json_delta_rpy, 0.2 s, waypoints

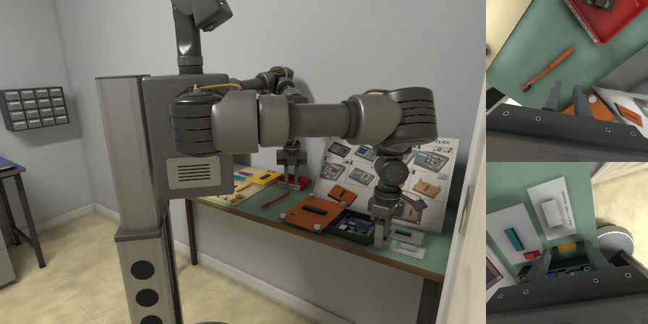R 559 -107 821, 0 0 -100, -72 -69 0, 65. L 385 231 882, 0 0 -100, 98 -20 0, 24. Base. Camera 83 -805 1299, 11 95 -30, 99 -13 -4

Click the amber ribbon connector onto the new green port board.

{"right": {"position": {"x": -0.8, "y": 0.5, "z": -5.2}, "rotation": {"roll": 0.0, "pitch": -0.1, "yaw": 0.0}}, "left": {"position": {"x": -0.1, "y": 0.0, "z": 0.0}}}
